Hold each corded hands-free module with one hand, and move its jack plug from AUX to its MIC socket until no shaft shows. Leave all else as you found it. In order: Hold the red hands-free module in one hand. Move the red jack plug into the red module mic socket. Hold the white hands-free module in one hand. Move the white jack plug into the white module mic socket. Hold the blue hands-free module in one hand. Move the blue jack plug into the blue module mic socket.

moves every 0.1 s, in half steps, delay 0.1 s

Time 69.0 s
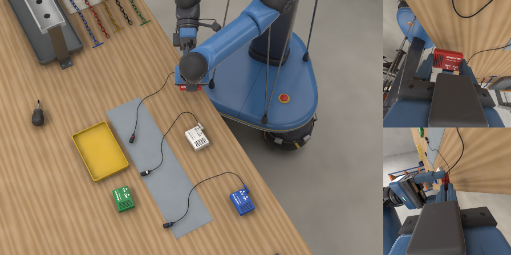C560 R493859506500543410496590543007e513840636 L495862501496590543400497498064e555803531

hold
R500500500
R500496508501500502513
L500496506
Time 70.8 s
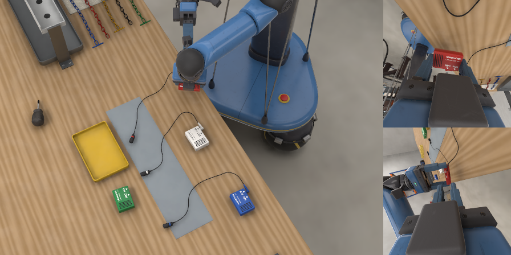C560 R493849526500544410496590544020e520836653 L494862502499593536401494511064e554804534

R501490520 L491512490476530504500
L491512490478530504500
L491510490479530506500
L491510490477530506500
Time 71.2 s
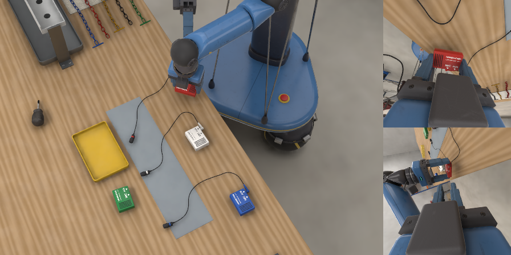C560 R493847532500544410496590544020e523834657 L492865499502599517407495537064e554808539

L494514491478526504500
L494518493482522503500
L495522495488514503500
L498522499494508502500
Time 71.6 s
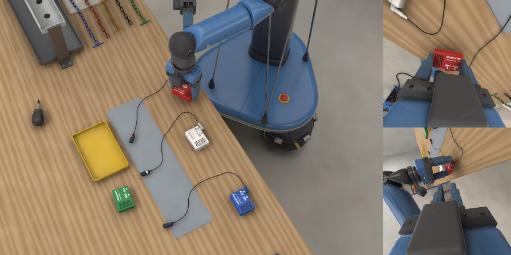C560 R493846532500544410496590544020e523834657 L491868497501600503415499553064e554811543

L500516500
L500508500
L500502500
hold
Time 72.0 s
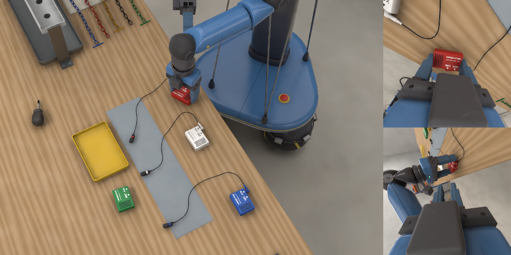C560 R493847532500544410496590544020e523834657 L490872497500600501417500556064e555812544

hold
L500500500500500500518
hold
hold
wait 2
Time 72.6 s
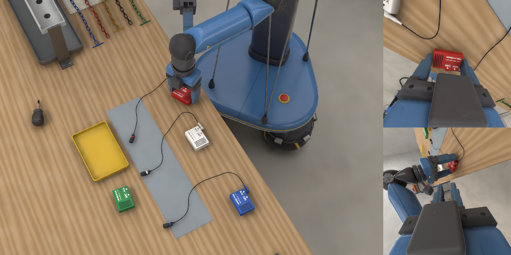C560 R493847532500544410496590544020e523834657 L490872497500600501417500556082e555812544

hold
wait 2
L500488500
L500474500
L503460489499504502500
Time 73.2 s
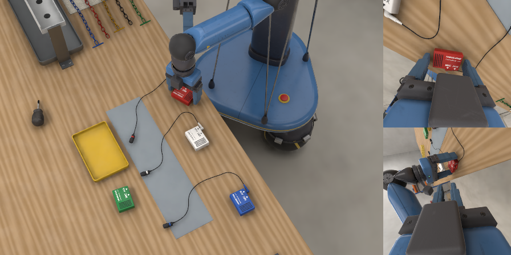C560 R493847532500544410496590544020e523834657 L490871497500600501417500556082e555812544

L507454473497508505500
L513462445494516508500
L518474419490526509500
L523486405488532511500
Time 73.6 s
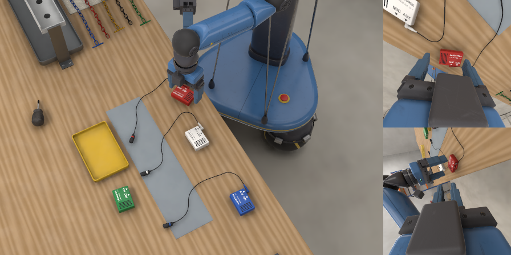C560 R493846532500544410496590544020e523834657 L492862488495600497423498564082e557810539

L522494401487532514500
L522504401487532514500
L521510406487530512500
L516510428490524509500
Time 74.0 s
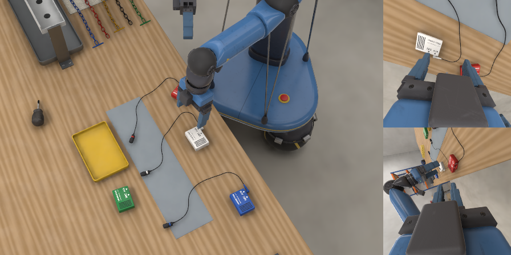C560 R493847532500544410496590544020e523834657 L496861469486599491439498579082e560807532

L511506454494516508500
L506502476
L502500493496502501500
L501500502498500501500
